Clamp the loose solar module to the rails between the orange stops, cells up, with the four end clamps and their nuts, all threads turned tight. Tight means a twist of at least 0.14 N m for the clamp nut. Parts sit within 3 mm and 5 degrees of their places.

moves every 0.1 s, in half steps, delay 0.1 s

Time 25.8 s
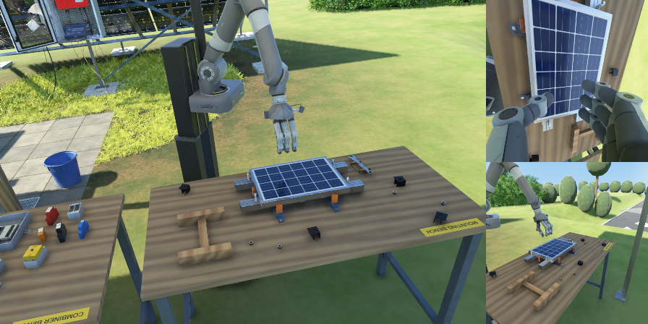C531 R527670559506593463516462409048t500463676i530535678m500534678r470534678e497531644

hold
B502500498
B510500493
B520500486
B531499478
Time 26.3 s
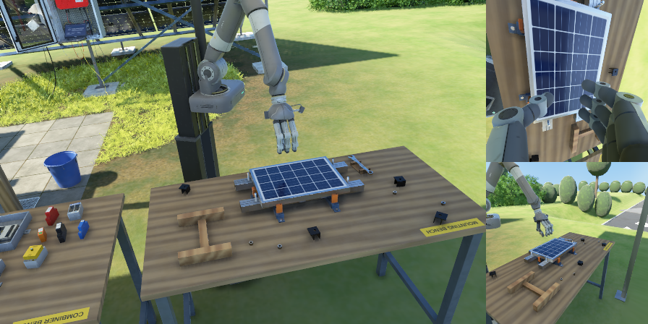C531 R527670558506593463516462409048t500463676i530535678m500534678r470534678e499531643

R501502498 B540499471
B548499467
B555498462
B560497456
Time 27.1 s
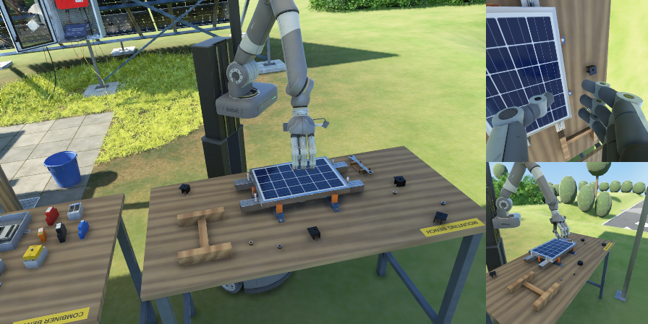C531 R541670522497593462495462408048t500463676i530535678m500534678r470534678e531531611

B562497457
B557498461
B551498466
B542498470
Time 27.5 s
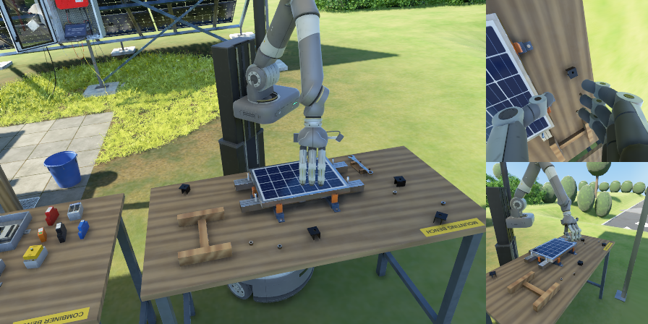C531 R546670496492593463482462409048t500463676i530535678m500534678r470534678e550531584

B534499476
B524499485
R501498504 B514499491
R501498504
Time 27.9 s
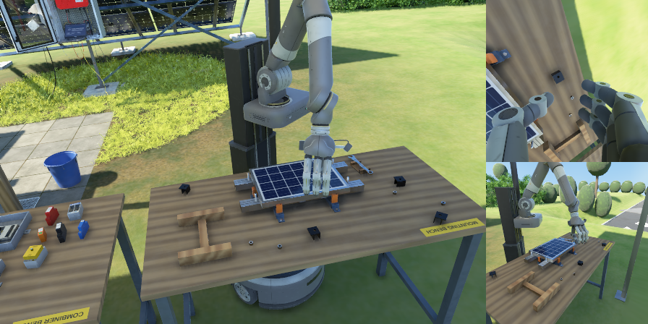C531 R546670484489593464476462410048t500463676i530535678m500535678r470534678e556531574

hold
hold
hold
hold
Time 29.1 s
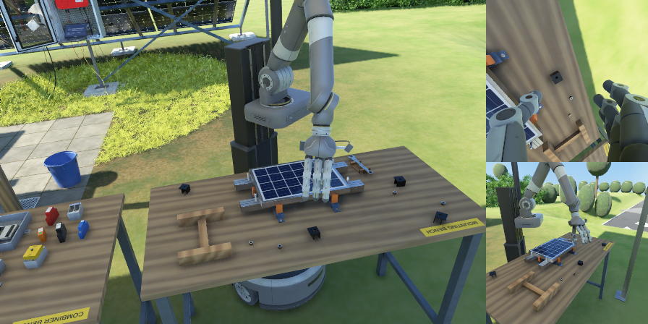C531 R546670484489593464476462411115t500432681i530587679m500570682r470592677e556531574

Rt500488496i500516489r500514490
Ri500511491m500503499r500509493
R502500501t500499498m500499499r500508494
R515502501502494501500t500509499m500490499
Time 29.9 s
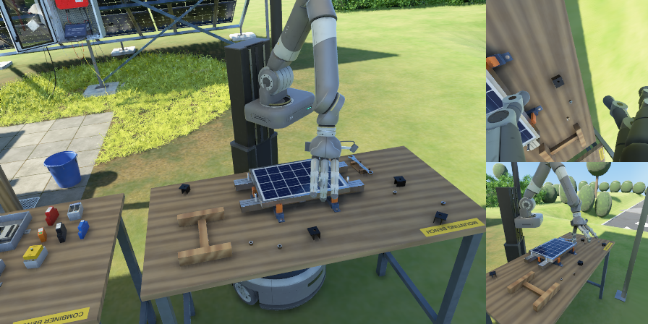C531 R553671484490593465486464408137t500419676i530624657m500579678r470625657e559533573

R607522502517430519500m500489500
R612524503517424519500t500506499m500489500
R610526503519420518500t500506499m500489500
R607524502518418516500t500507499m500489500
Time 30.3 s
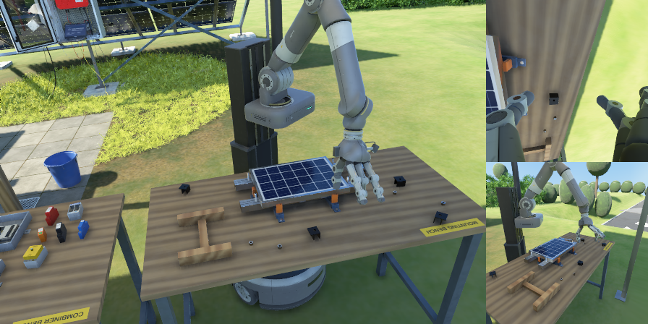C531 R579677485492596473544479413113t500427676i530624657m500564678r470625657e565539567

R605524500518418514500t500508500m500488500
R605524502517418510500t500509500m500488500
R605524502516418508500t500509500m500488500
R603524501514418507500t500509500m500488500
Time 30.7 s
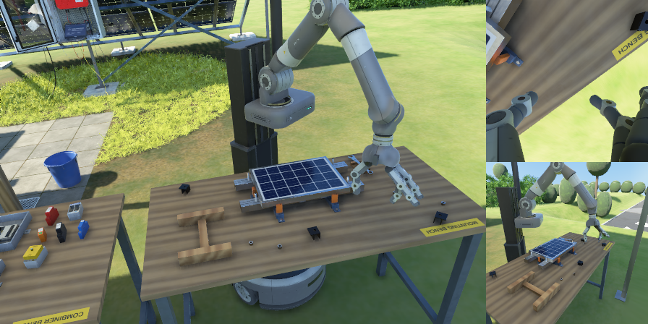C531 R599682485495598482586495449094t500434676i530624657m500552678r470625657e568545559

R603524501514416505500t500509500m500488500
R603524501513416503500t500510500m500489500
R605526502515416503500t500510500m500495500
R607526502513416501500t500511500m500495500
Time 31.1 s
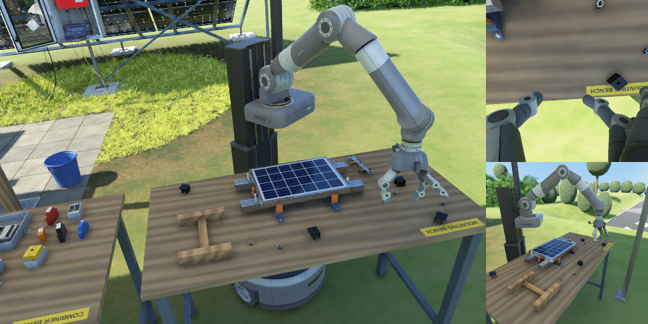C531 R622687486498600491599503510071t500444676i530624657m500538678r470625657e571557549

R609526501512418497500t500512500
R599522502509430496500t500512500
R582520499507444494500t500504500m500497500
R564514500505462495500t500507498i500497503m500487496r500498502
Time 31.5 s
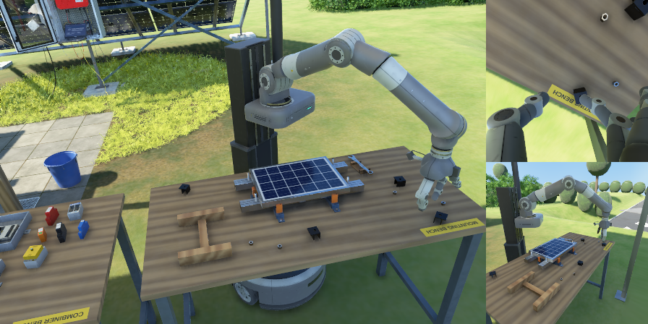C531 R648693486501600501573499569052t500458676i530624657m500534678r470625657e580579540

R543510500501476498500t500505500i500501500m500501500r500500499
R523504501500488498500t500508499i500498502m500492498r500499501
Rt500503501i500501499m500507502r500501499
Rr500504496
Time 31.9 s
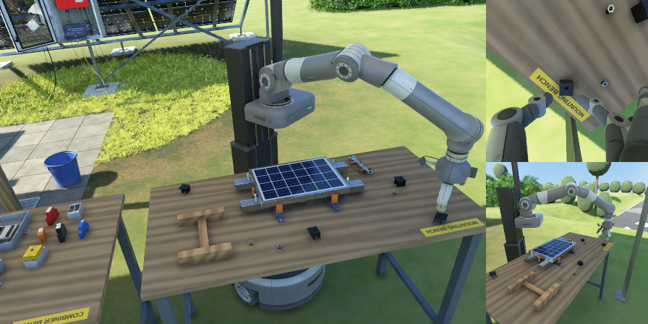C531 R656695486502600503561496579043t500463675i530624657m500529677r470622659e584585540

Rr500503497
hold
R500512502m500501500r500503497
R499526502500498500500
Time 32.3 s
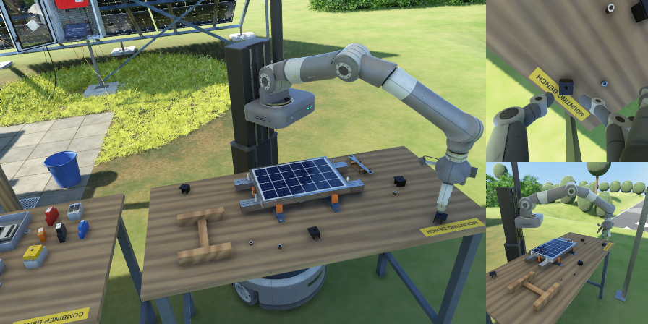C531 R656695486502600503561496579046t500464676i530624657m500533678r470622659e583586540

R497538503
R499542502
R499538502
R500530500t500503500m500497500r500502498
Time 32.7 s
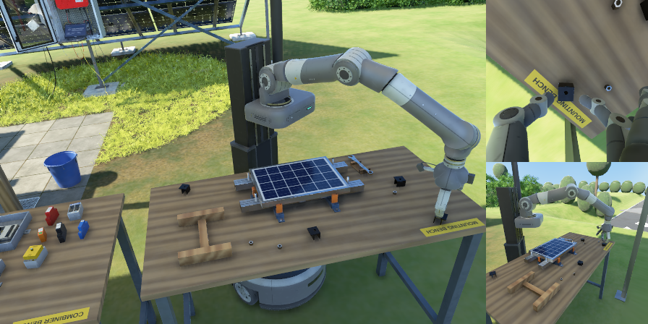C531 R655702487502600503560496580046t500464676i530624657m500533678r470622659e584589539

R500524500t500506500m500495500
R500518500m500499500
R497518497t500506500r500503497
Rt500502499m500497500
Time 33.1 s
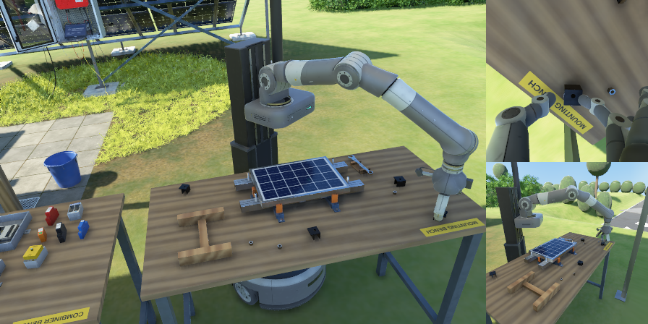C531 R656706487503600503560496580040t500468676i530624657m500531677r470621660e585592538

Rt500508497i500496504m500485497r500501499
Rt500517494i500493506m500471492r500498502
Rt500524491i500493506m500461485r500495504
Rt500518493i500492506m500471489r500493506
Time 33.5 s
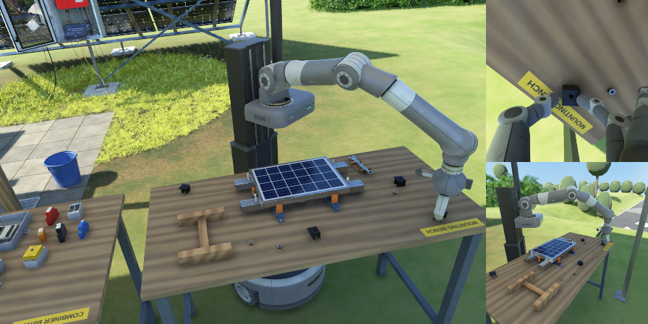C531 R656707487503600504560495580021t500477673i530620661m500521674r470619662e585592538

Rt500515495i500493505m500475490r500491507
R496504499t500507498i500497502m500483494r500496503
R496494499t500494502i500505497m500499500r500505496
R499482502t500483503i500510492m500515503r500511491
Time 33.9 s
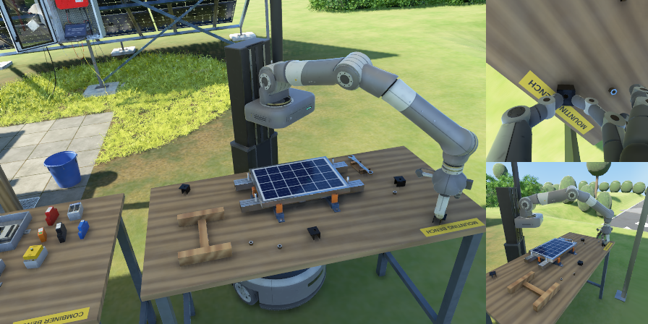C531 R656707487503600503560496580014t500481672i530614666m500519675r470611668e585592539

R501470506t500481503i500510492m500520504r500511491
R502468508t500483502m500519503r500508493
R502476508t500491501m500509501
R501486504
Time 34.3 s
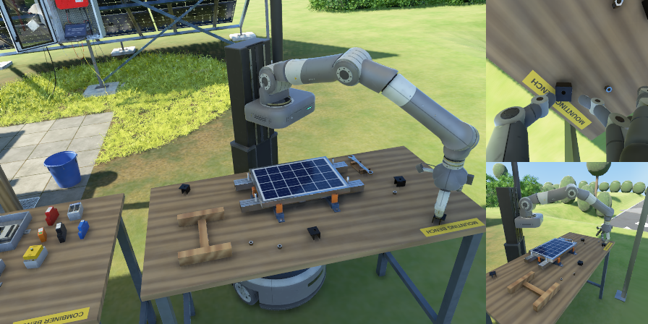C531 R655702488502600503560496580046t500465676i530624658m500534678r470622659e584588539

Rt500499500
hold
R500500500
hold
R495510497
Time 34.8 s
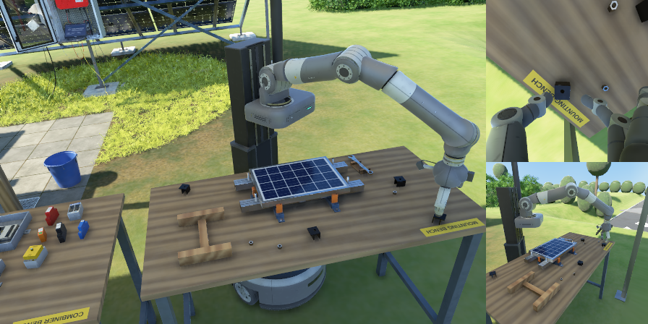C531 R656700488502600503560496580052t500461676i530624657m500537678r470624657e584586540

R490520492500498500500
R490530492
R497532495
R500528498
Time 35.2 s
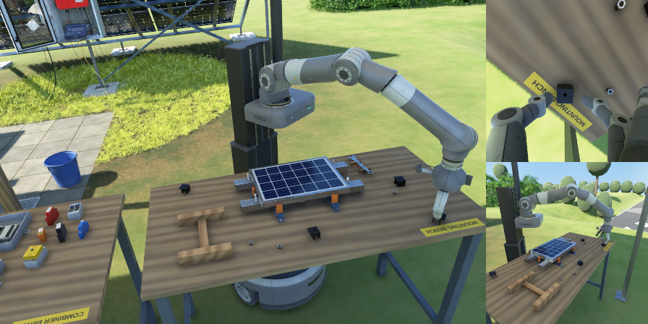C531 R654705487502600503559496580052t500461676i530624657m500537678r470624657e584590538

R500520502
R500512502
R500504500
hold
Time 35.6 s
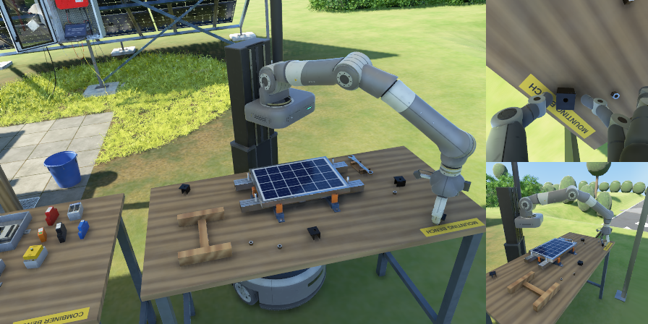C531 R654709487502600503559496580052t500461676i530624657m500537678r470624657e584592538

Rt500502500m500497500
Rt500511500m500489500
Rt500505499i500499501m500492498r500499501
Rt500501500i500500499m500499500r500500499
Rt500505500m500496500
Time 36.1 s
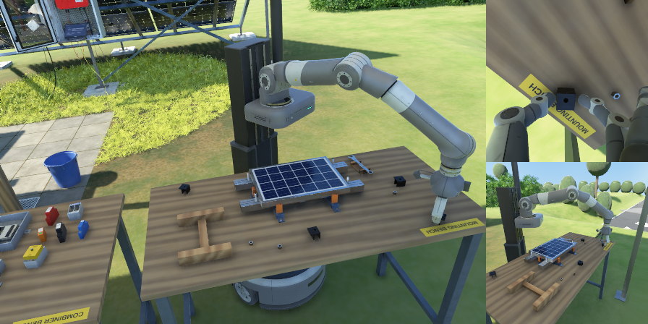C531 R654709487502600503559496580038t500467676i530624657m500529677r470624657e584592538

Rt500504500i500501499m500497501r500501499
hold
Rt500503499m500494498
Rt500510497i500494505m500484495r500495505
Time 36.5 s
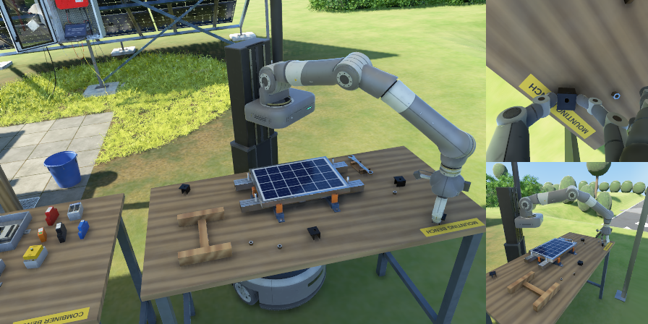C531 R654709487502600503559496580034t500470676i530625656m500527678r470625656e584592538

Rt500514496i500493506m500478492r500493506
Ri500493506m500480493r500493506
Rt500514496i500492506r500492506
Rt500513496i500492506m500482494r500492506
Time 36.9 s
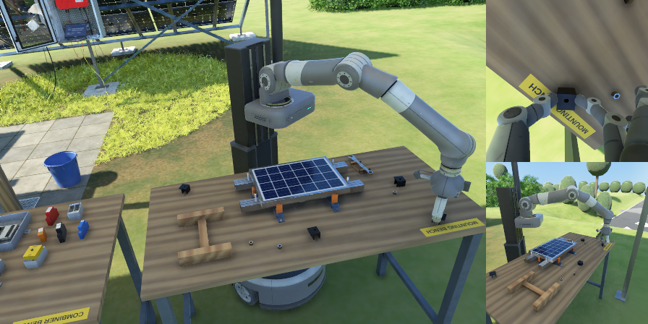C531 R654709487502600503559496580030t500471675i530619661m500525677r470619662e584592538

Rt500512497i500492506m500483495r500492506
Rt500511497i500492505m500484495r500492505
R500498500t500510497i500492505m500485495r500492505
R500488500i500492505m500486495r500492505
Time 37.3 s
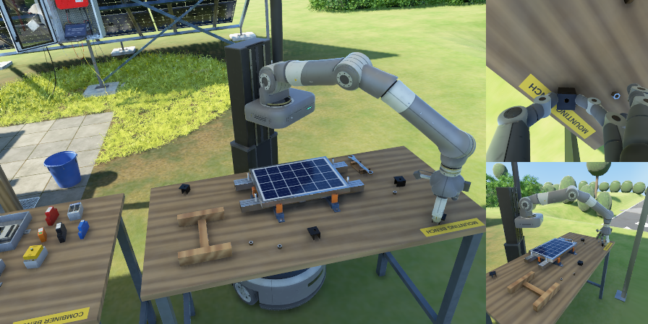C531 R654709487502600503559496580030t500471675i530610668m500525678r470610668e584592538

R498476500500502500500t500509498i500492505m500487496r500492505
R493468504500514498500t500508498i500492504r500493504
R488468509497528497500
R475466518495542495500m500488497
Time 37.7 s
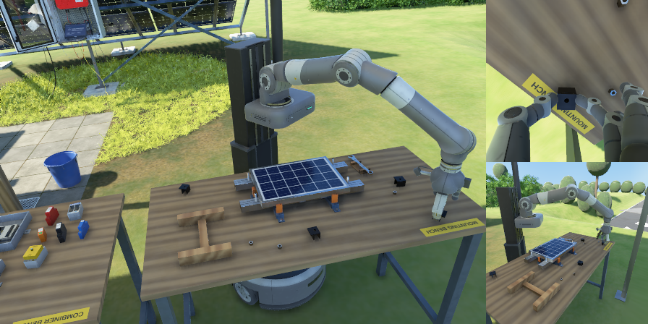C531 R653704487503600502565496576031t500471676i530599674m500525678r470600674e582585539

R461464528492552492500t500508498i500496501r500498501
R449462535491560486500i500497501m500489497r500498501
R442466542492564483500t500507498
R435470546494568483500m500490497
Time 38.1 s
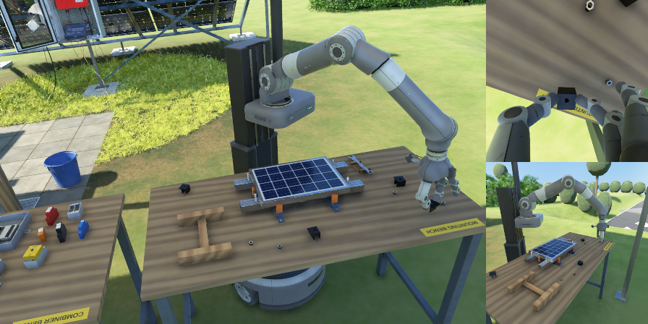C531 R645696494511599493590493543031t500471676i530595676m500526678r470598675e575563547

R428472554498574482500t500506498r500499500
R418470560502580481500
R410472564507584486500m500491497r500499500
R408476565514586491500r500498501
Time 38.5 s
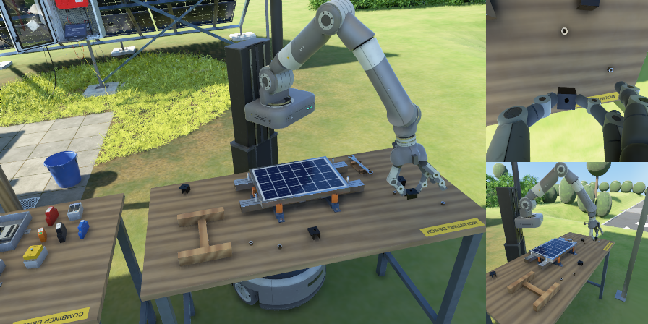C531 R631690504518597483598481495031t500471675i530595676m500526678r470597676e570548558

R409480567520584497500
R407484567524584505500m500490497
R407486567525584511500t500507498m500489496
R410490564524580513500m500488496
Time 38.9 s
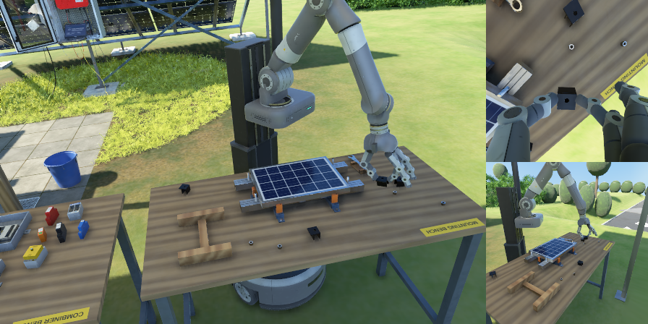C531 R607685520510599487568484428031t500471675i530595676m500526678r470595676e565535575

R419498558517568512500
R429504549512554509500t500508498
R449506537508538506500m500487496
R469506524505522505500
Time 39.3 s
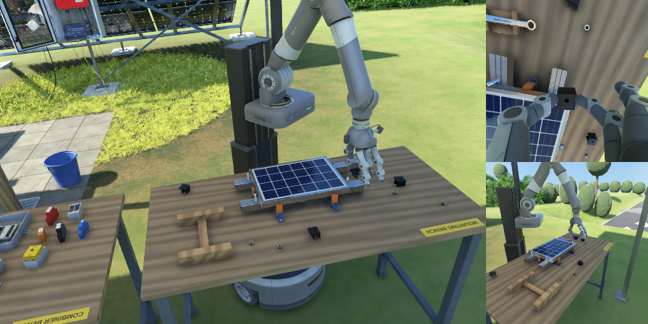C531 R592684531500600495530496405031t500471675i530595676m500525678r470595677e564532580

R484504512503510503500
hold
hold
hold
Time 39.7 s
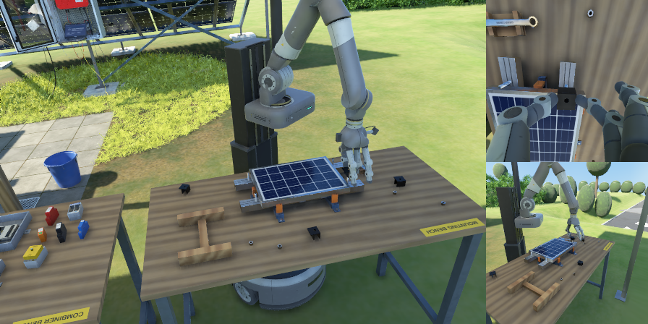C531 R587685534498600498520498402031t500471675i530595676m500525678r470595677e564531581

R500512500499500502500
R500524500497500503500
R500528500497498503500
R500526500m500488497
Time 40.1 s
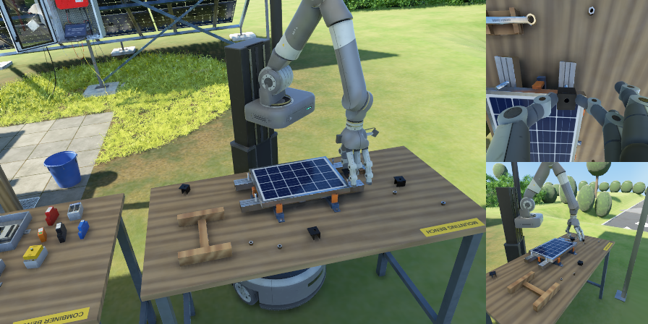C531 R587687534496600497520497402031t500471675i530595676m500525678r470595677e566533581

R498520500
R498516499
R500512500
R500510500
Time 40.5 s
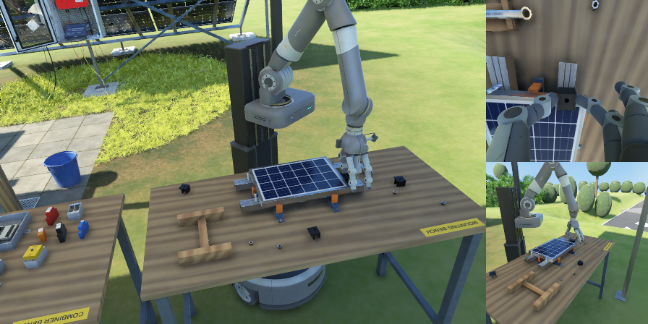C531 R587692534496600496521497402031t500471675i530595676m500526678r470595677e570536578

R500508500t500507498m500490497
R500508500t500506498
Rm500491497
hold
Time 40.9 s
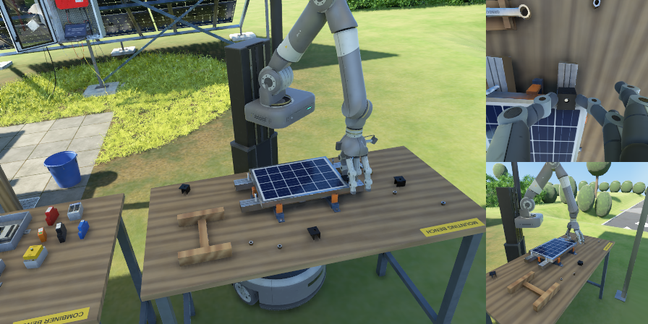C531 R587694534496600496521497402031t500471675i530595676m500526678r470595677e571537577

hold
R500504500498502500500m500490497
R500508500t500505499m500492498
R500510502t500502500m500497500
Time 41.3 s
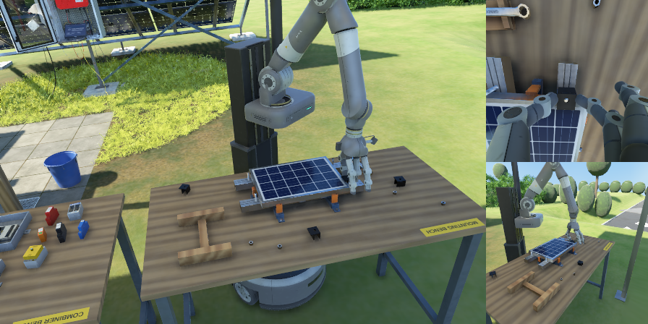C531 R587695534496600495520496402031t500471675i530595676m500526678r470595677e571537577

R500510500498500500500t500499500m500501500
Rt500498500m500502500
Rt500497500m500504500
Rt500496500m500504500
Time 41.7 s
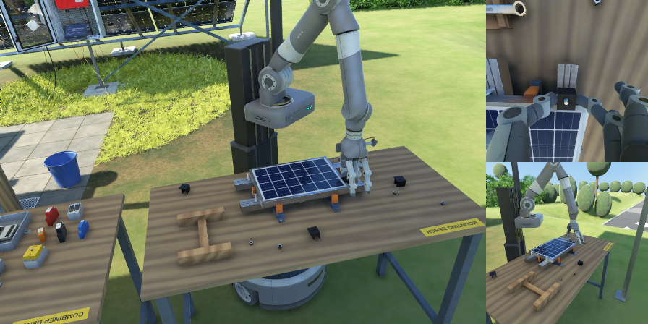C531 R587697534495600494520495402034t500470676i530595676m500527678r470595677e573538576

hold
Rt500498500i500504498m500502500r500504498
R500498502t500497500i500507497m500504500r500507497
R500486500t500495500i500516492m500506500r500517491
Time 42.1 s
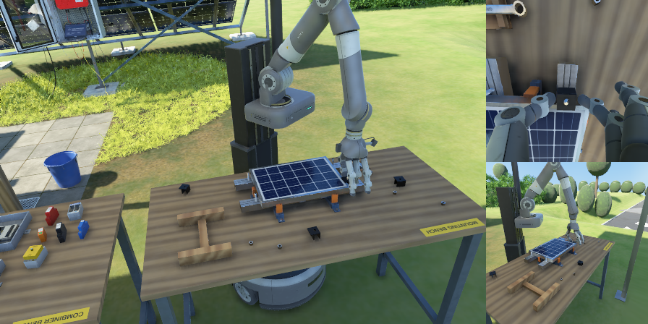C531 R587697534495600494520495402041t500466676i530595676m500531678r470595676e573538576

R500470500500496500500i500517490r500517490
R507454503500486498500i500516490r500514491
R517446504497474497500i500515489r500510493
R537452510492458492500i500511491r500509492
